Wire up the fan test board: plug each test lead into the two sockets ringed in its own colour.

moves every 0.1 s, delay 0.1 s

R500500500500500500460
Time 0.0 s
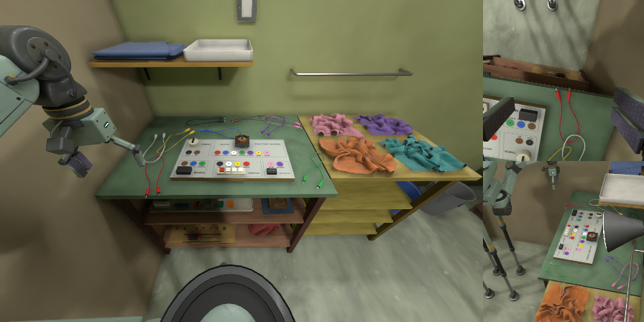C543 R420576322500600500402500481120e414550239

R504500501500503500460e502495499
R510500503500507500460e505488498
R518501505500512500460e504489502
R525503506500518500460e501497507
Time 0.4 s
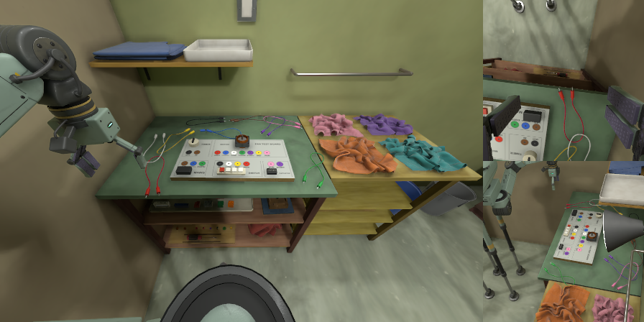C543 R423577323500600500401500488105e415548239

R533506509500524500460e497504514
R541509511500529500460e496508520
R545510512500532500460e496509526
R548512513500535500460e497509530
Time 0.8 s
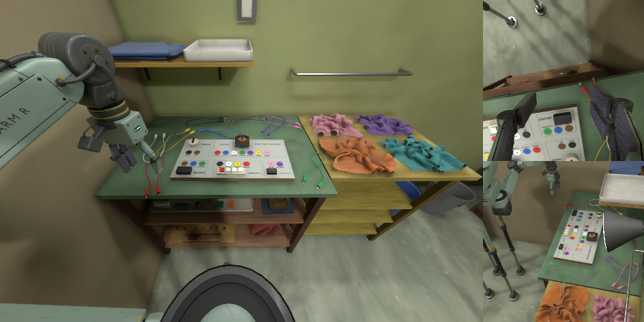C543 R438579327499600500403499523069e414548244

R549511513500536499462e499505532
R550512513500535499500e505494530
R550512513500536499500e507494533
R549512513500535500500e506501537
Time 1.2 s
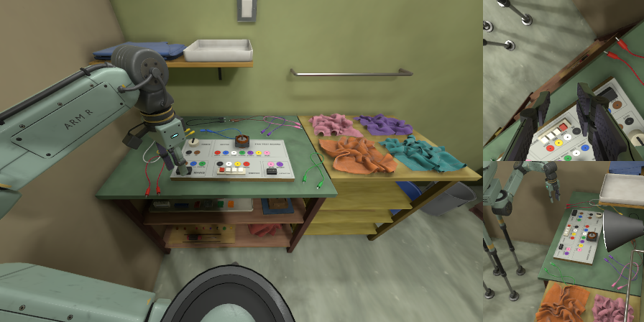C543 R458584333499600500427500568033e414549257

R548512513500535500500e506508542
R548512514500535499500e509509544
R549512514500536499500e512509546
R548512513500535499500e515509545
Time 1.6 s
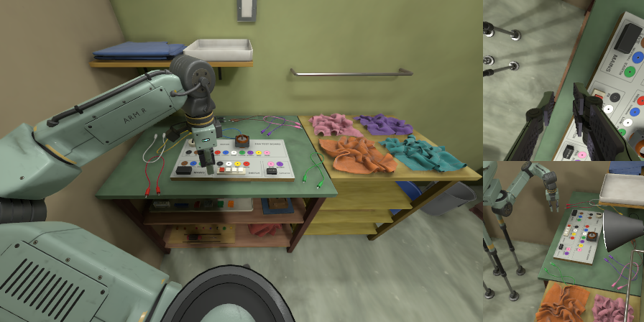C543 R481590339499600499477500597026e419551278

R548512513501535500500e518510546
R549513514501535500500e522510546
R548512513500535499500e525510544
R548512513500536499500e527510542
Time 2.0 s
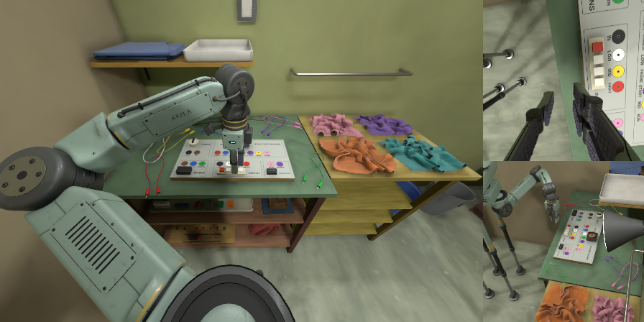C543 R499594344499600500521500598026e425554293

R547512513500535500500e529510540
R549512514501536500500e532500535
R548512514501535499500e533494529
R547511513501535499500e535499529
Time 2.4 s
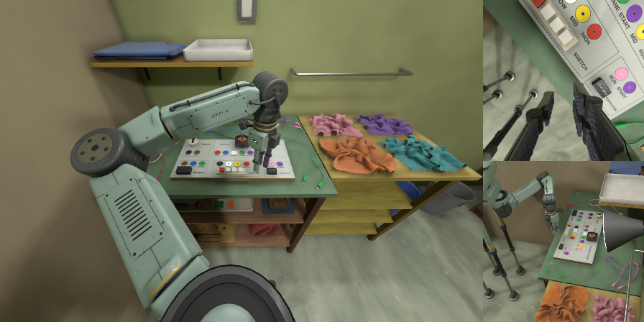C543 R519600350499600500567501574026e438557310

R547512513500535499500e538508531
R547513514500536499500e540512530
R548513514500536499500e542513528
R547513513501535499500e541512524
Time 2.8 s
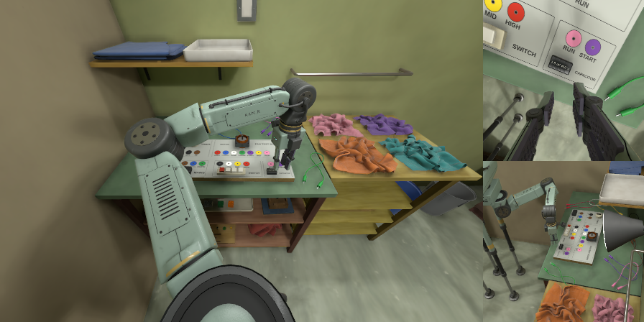C543 R541605356499600499597501525026e458560326

R545513513501534499500e540511520
R543513513501533499500e540510517
R538512512501529500500
R532511509501524500500
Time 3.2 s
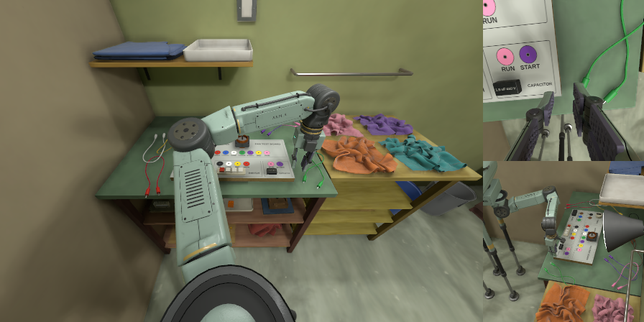C543 R557610361500600500599500484026e471563332

R524510507500518499500
R517508506500513499500
R509505503501507499500
hold
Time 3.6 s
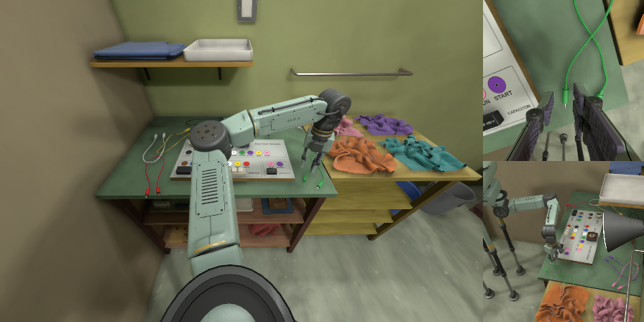C543 R566614363500600499592500461026e481567335

hold
hold
hold
R499504499500500500494
R499509498
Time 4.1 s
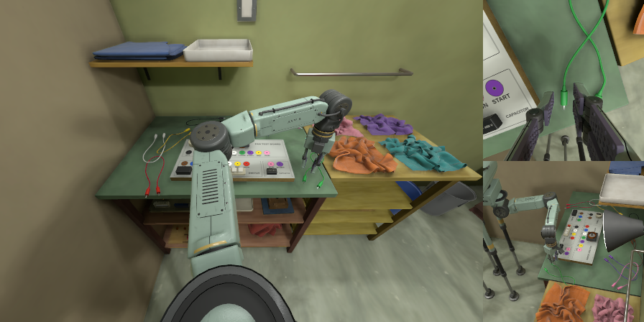C543 R567614363500600500592500460026e482567335

R499514497e497504500
R499516496499500500500
R499517496
R499516497
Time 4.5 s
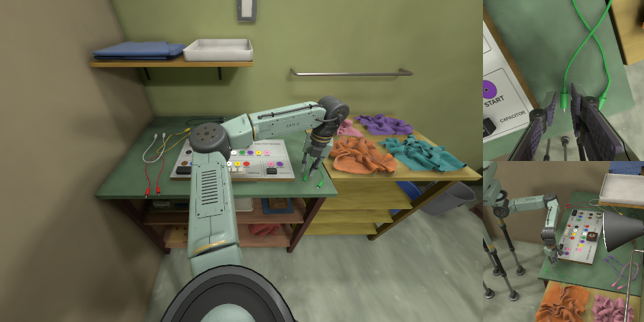C543 R566619362500600500592500460020e481569336

R500513499
R500509500
R500505500500501500500
hold
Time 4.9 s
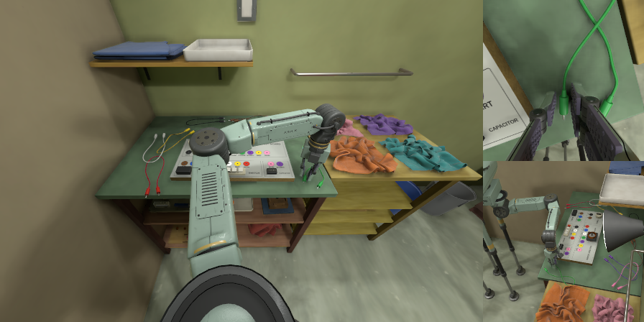C543 R566625361500600500592500460020e480573336

hold
hold
R500501500
R500502500
hold
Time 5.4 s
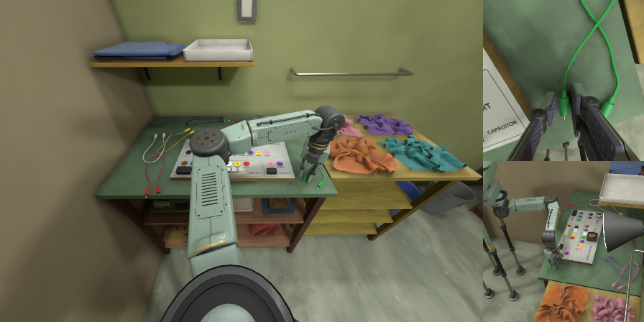C543 R566625362500600500591500459020e480573336

R500502500
R500502500
R500502500
R500500500
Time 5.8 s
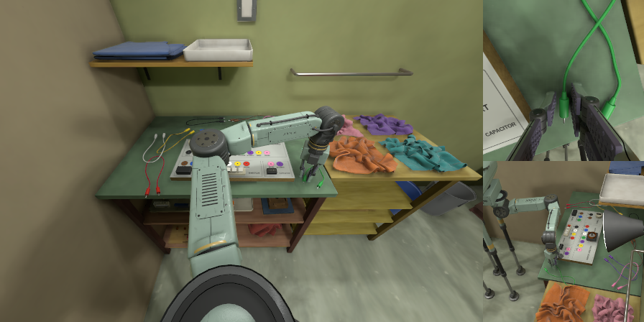C543 R566626361500600500591500459020e480573336

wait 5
R501499500
R502498501500499500500
hold
hold
hold
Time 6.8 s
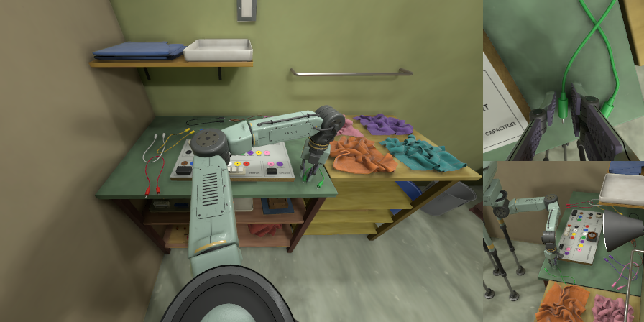C543 R567625362500600500592500460020e480573336

R500500500501500500491
hold
R500500500500500500500
hold
hold
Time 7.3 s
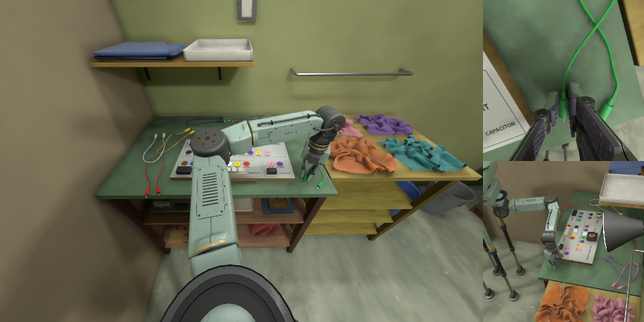C543 R567625362500600500592500460013e480573336

R500499500
R500495500
R500489500
R495483502503499499500
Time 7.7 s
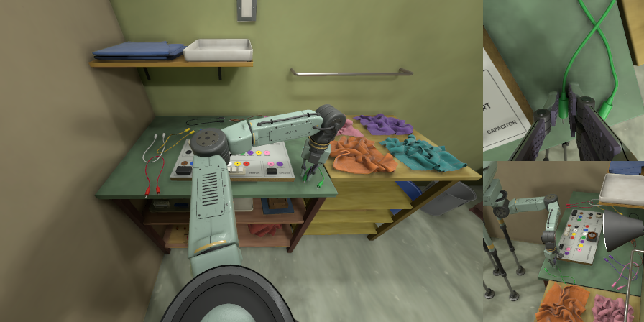C543 R567623362500600500592500460013e480572336

R487480506509496496500
R477480510516493494500
R470482514523491492500e452488483
R465486516527490491500e445489477
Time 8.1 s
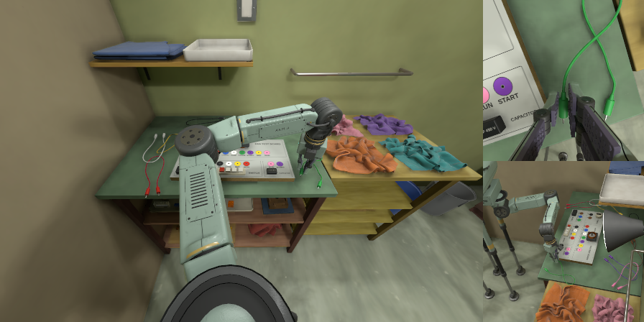C543 R560616365505598516594500466013e472569333

R461489518530490491500
R458491520532490492500
R456491522532490493500
R452491524533491494500
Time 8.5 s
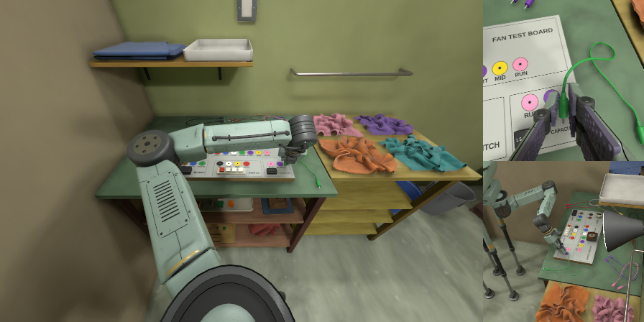C543 R544612372511581558598500481013e450567323

R449491527532493495500
R446490529531495496500
R446490529528497497500
R448491528522498498500
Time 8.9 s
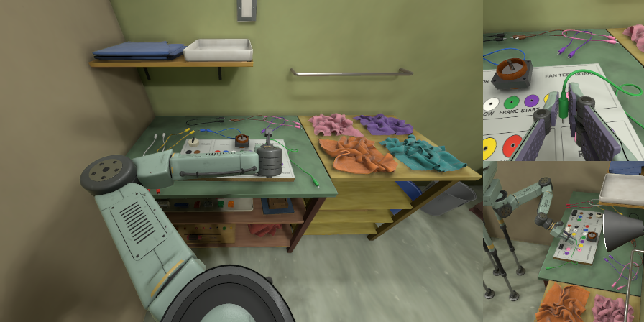C543 R522608383509547588599500490013e431573308

R452493527514499499500
R460499523
R471508517500500500500
R484514510497500500500
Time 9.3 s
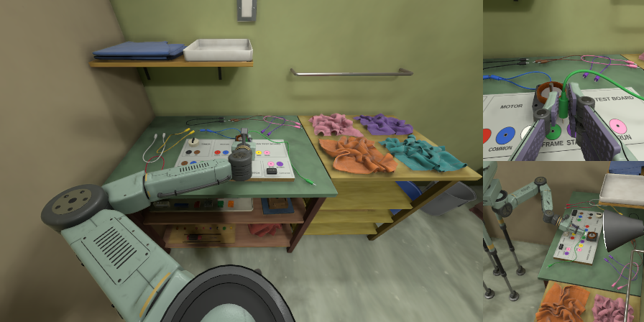C543 R503607394509532594600500490013e419581292

R494516504
R499513500
hold
R500501500
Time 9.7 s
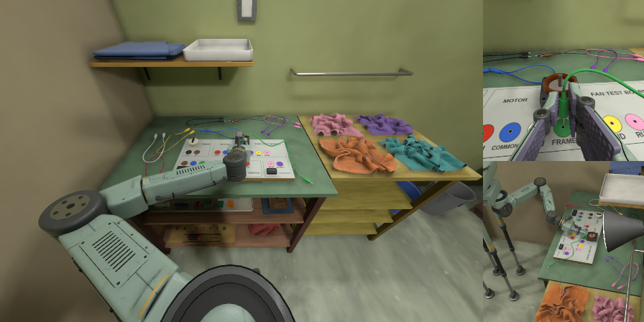C543 R501612395509534594600500490013e419583291

hold
hold
R500503500
R500505499
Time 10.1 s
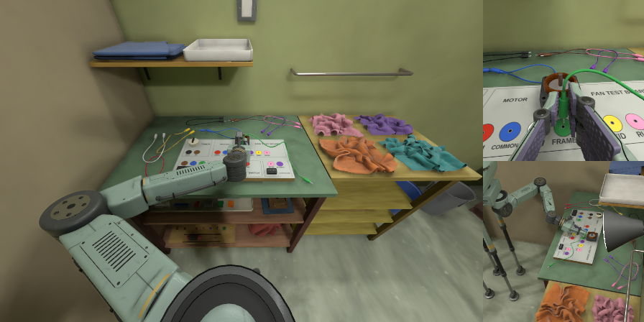C543 R501612395509534594600500491013e419583291

R500506499
R500504499
R500503500
R500502500
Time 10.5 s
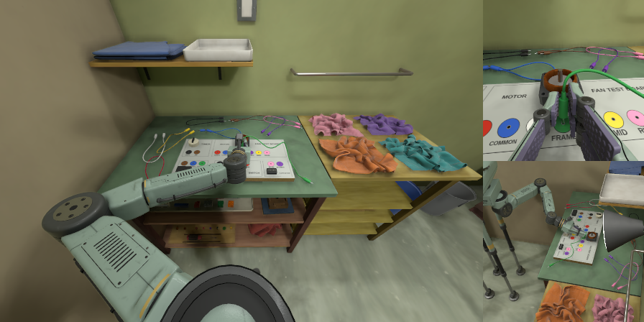C543 R501614395509534594600500491013e419584291

R500502500496500501500
R500501499492500502500
R500500499489500502500
R500499499487500501500
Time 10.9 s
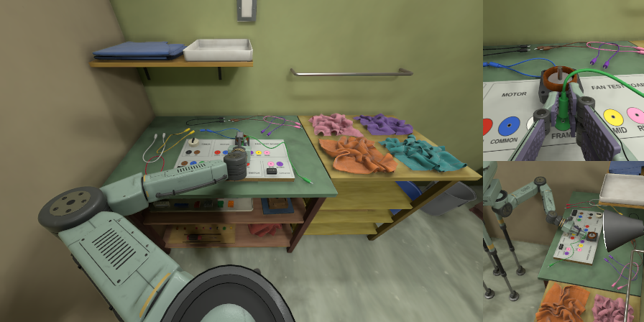C543 R501615395508541591600501490013e419581292

R500499499486500501500
R500499499486500501500
R500499499486500502500
R500499498486500502500
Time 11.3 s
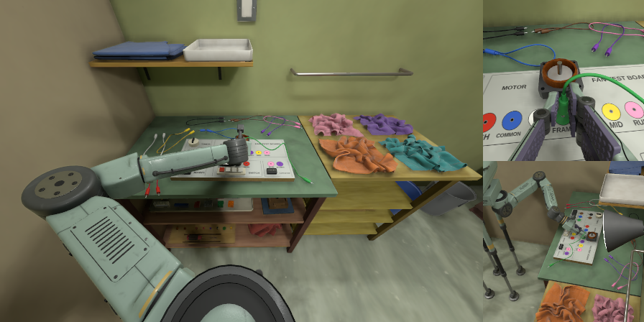C543 R501614394508558581600500490013e422568294

R500499498488500501500e509476504
R500500499491500500500
R500500500495500500500
hold
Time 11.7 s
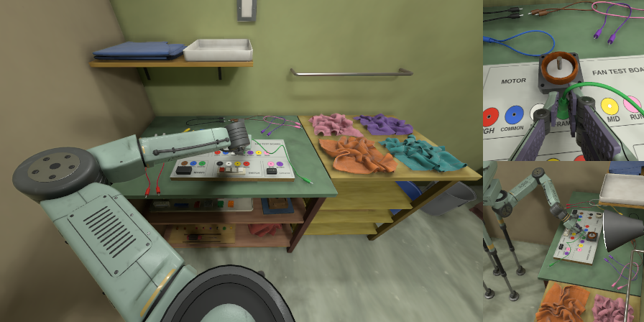C543 R501614394507570571600500490013e426558296

R500500499
hold
hold
hold
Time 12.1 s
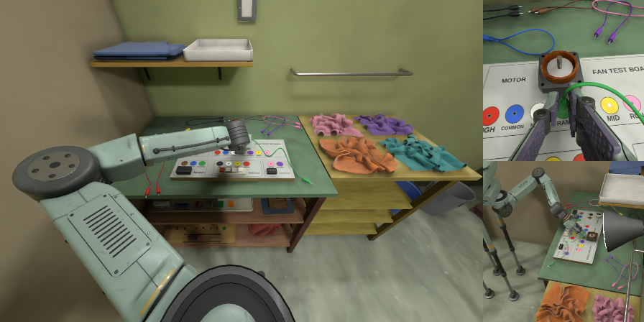C543 R501614394507571570600500490013e426558296

R500500500501500500493
R499501499504500498493
R499502498505500498494
R499504499
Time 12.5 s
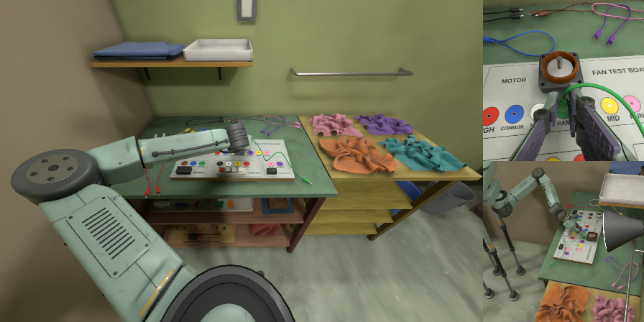C543 R501614393508568573600499490012e425559296

R500506499
R500508500
R500508500
R500509500
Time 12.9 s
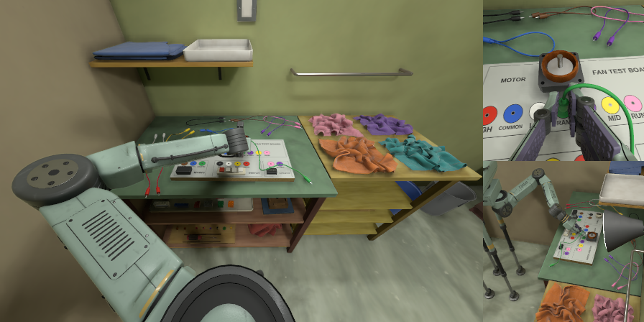C543 R501615393508566574600499490012e424561295

R500511500499500499500
R500513500
R500514500
R500513500
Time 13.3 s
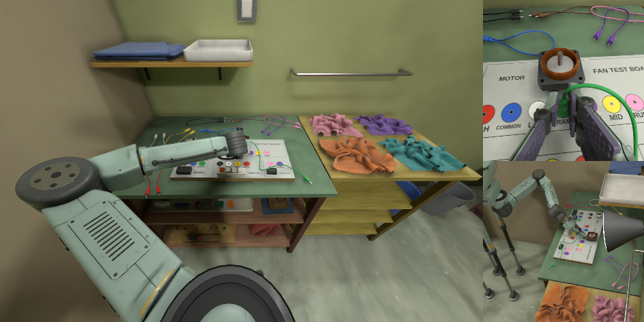C543 R501617394508565575600498490012e423563295

R500516500
R500517500
R500517500
R500520500
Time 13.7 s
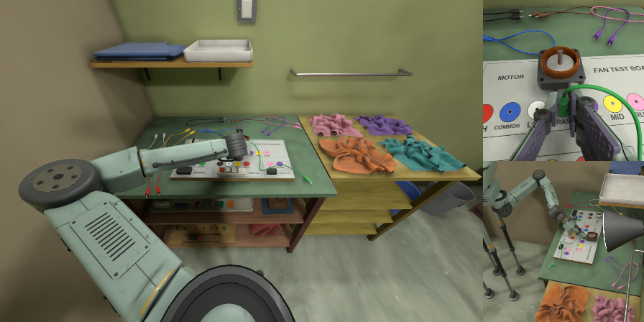C543 R501618394509565576600498490012e423564296

R500502501499500500500
R500502501498500501500
R500502500498500501500
hold
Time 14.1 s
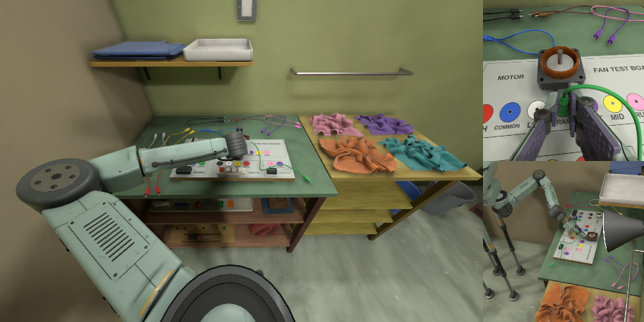C543 R501617393508565575600498490012e423563295

hold
hold
R500501499498500500514
R500500499
R500499500
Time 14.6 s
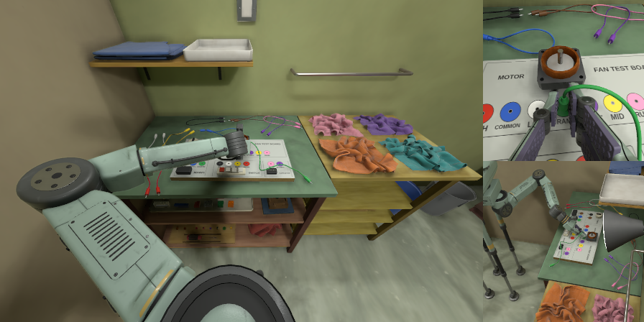C543 R501617393508566574600498490016e423563295

R501498500
R500494496
R499489490
R498481484
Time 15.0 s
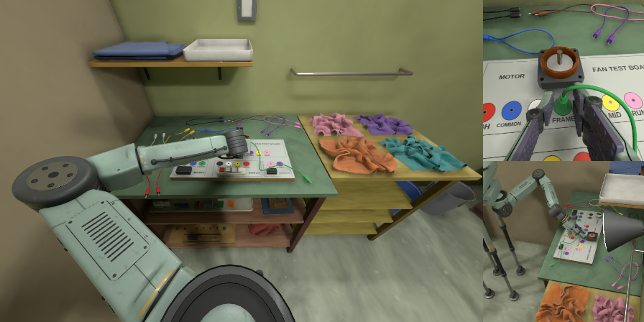C543 R501616392508567574600498490026e423562294

R499473479
R503466473499500501500
R511463470497499501500e501480490
R527467471491494501500e515492520
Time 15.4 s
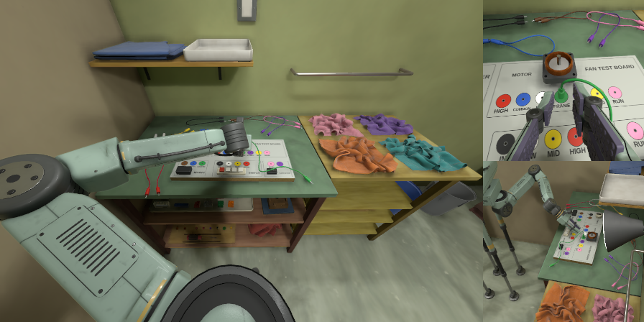C543 R502604382508567574600499490026e422555288

R543477476484488501500e533497550
R555491482479484500500e553499569
R560501486477481499500e567494569
R561510487477480498500
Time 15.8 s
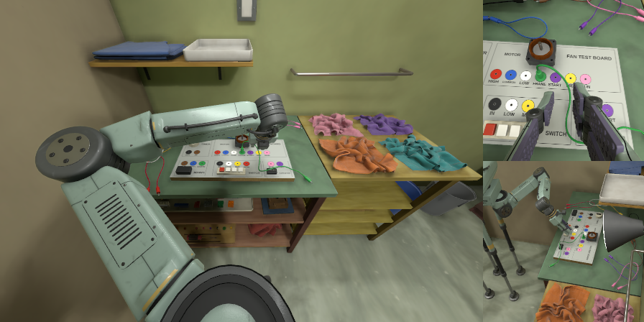C543 R519596373497582557600498508026e433552303

R560514486477479497500
R557518484478480495500
R556522483480481493500e553513530
R551524483482483492500e543511521
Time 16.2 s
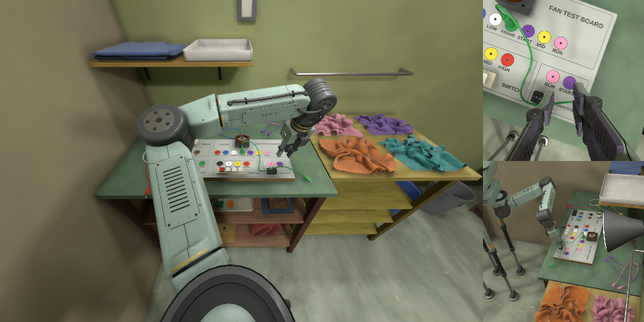C543 R544602367490596525593500537026e461552325

R546524484483485491500e533512515
R537522487486488492500
R529521491490492493500
R520517494494495495500
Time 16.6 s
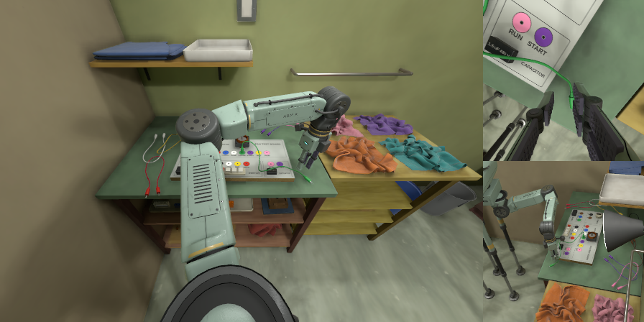C543 R562612361497600502584501555026e477558332

R510513497
R505507499
R501503500
hold
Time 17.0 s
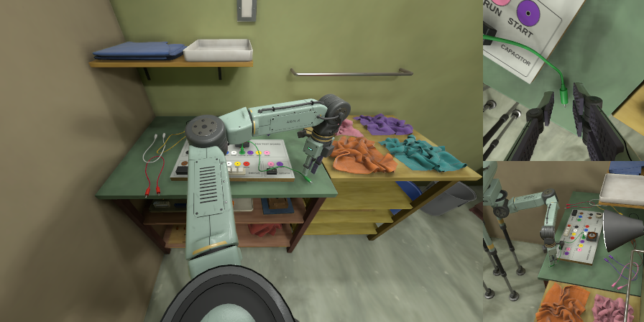C543 R566617360500600498582501557026e480563334

hold
R500500500
hold
R500503500500498500494
R500507500501496500500
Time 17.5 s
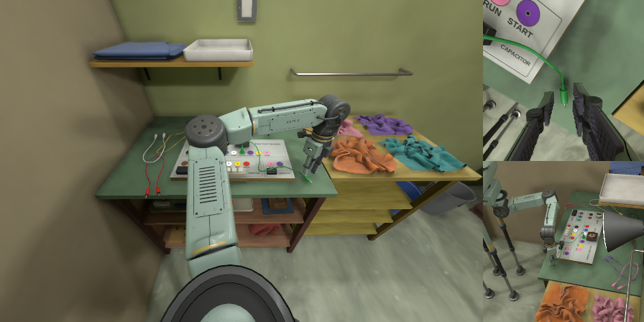C543 R566617360501600498582501557026e480563334

R500512500501494500500e499501500
R500516500501494501500
R500517500501496500500
R500514500
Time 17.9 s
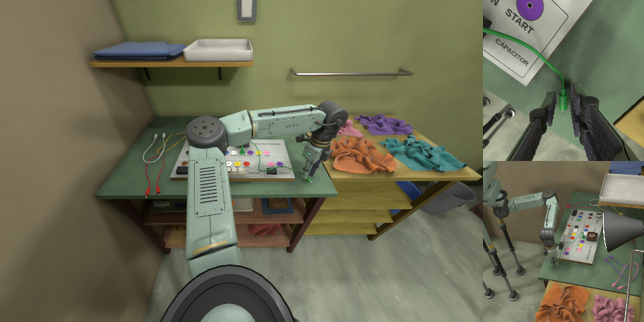C543 R566622360500600500577500563020e479563334

R499508500
R500504500
hold
hold
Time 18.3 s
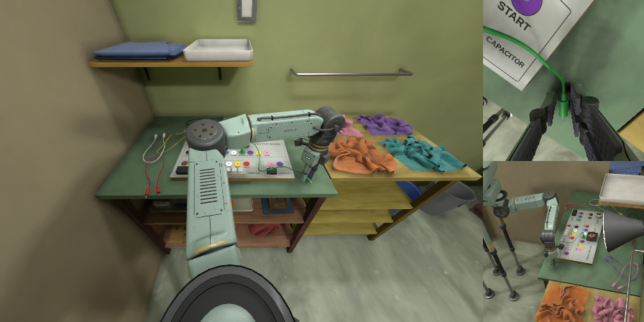C543 R566625360500600500577500564020e479566335

hold
R500499500500500500492
R500500500
hold
hold
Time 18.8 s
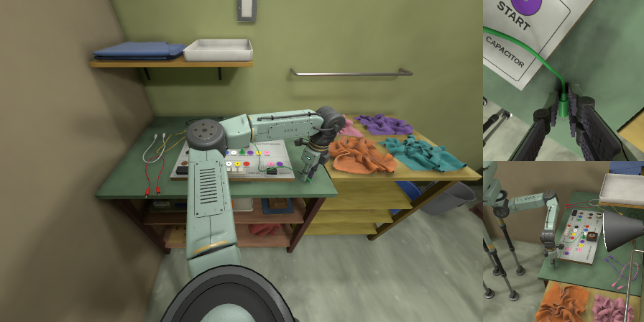C543 R566625360500600500577500564013e479566335

R500500500
R500499500
R500495500
R500488500
R493483501
R480482502501501501500e486487494
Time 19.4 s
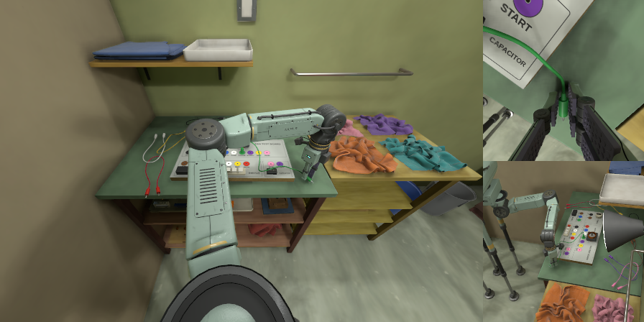C543 R566623360500600500577500564013e479565334

R465482502503502503500e474483489
R453482502507504506500e465480484
R444483502512506509500e461479480
R440485501515507511500e460478476
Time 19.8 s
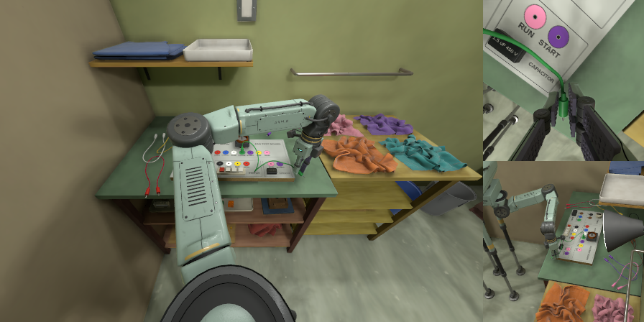C543 R550614361495600508580499561013e465556328

R439486502516507512500e460476471
R438487504518507513500e459477467
R438489506518507512500e458493469
R438490507519507511500e455504467
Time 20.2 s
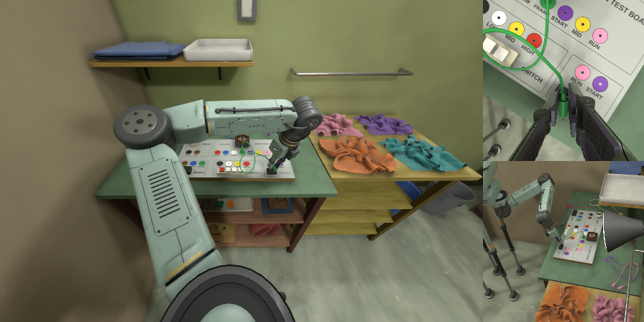C543 R528609362482594530585499553013e452549318

R437490510519508511500
R438491512519508510500
R439492514518507509500
R439494516517507508500
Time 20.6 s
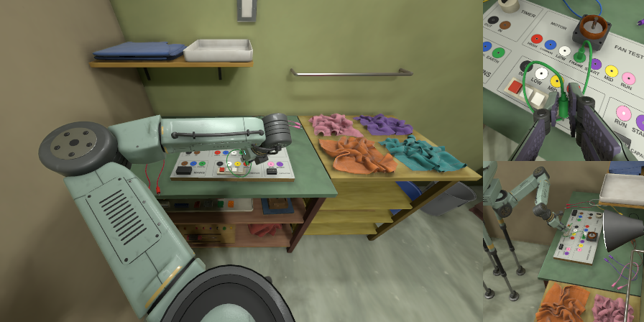C543 R502605365474579556590499543013e433551302

R439495518514508506500e464510441
R440496520511508505500
R441498520507507503500
R446501520502506501500
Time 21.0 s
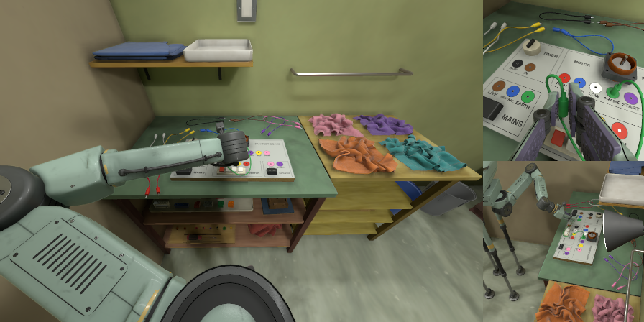C543 R477603373475564573595500533013e417555278

R456508516499505499500
R471518511497503499500
R485523506
R495521502
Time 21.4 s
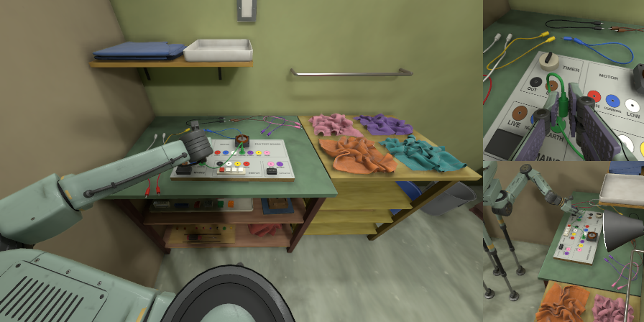C543 R459606379480564575597500526013e412561265

R499513500
R500506500
hold
hold
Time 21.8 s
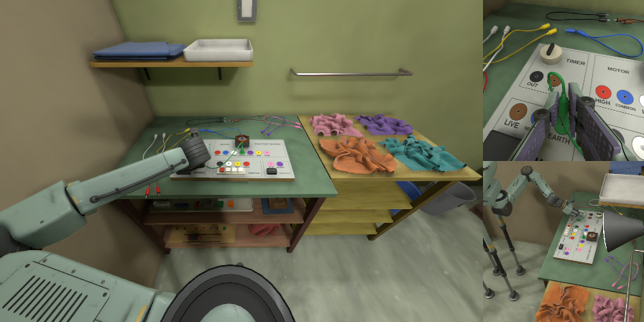C543 R457613380480564574597500526013e411565265

hold
R501502498
R501505496
R500506496
R500505498
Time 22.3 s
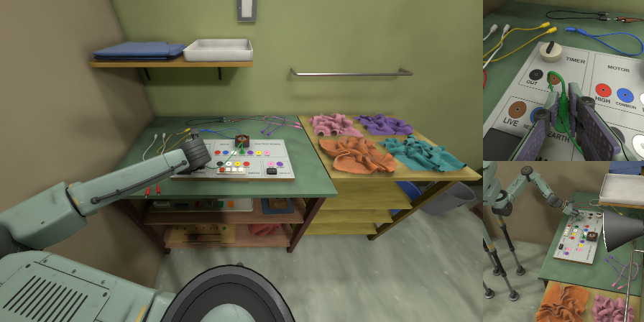C543 R457613379480564574597500526013e411565265

R500504500
R500503500499500499500
R500502499496500499500
R501500498494500498500
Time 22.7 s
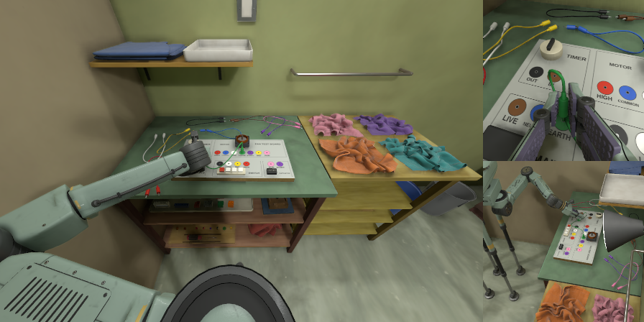C543 R457615378480565574597500526013e411566265

R501499497492500497500
R501499496490500497500
R501499496489500497500e505482505
R501500496489500497500e505485506
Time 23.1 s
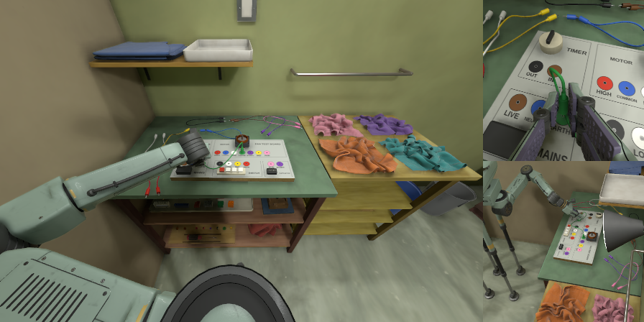C543 R457615377483572567597499526013e412562266

R501499497491500498500
R501499498493500498500
R500500499496500499500
hold
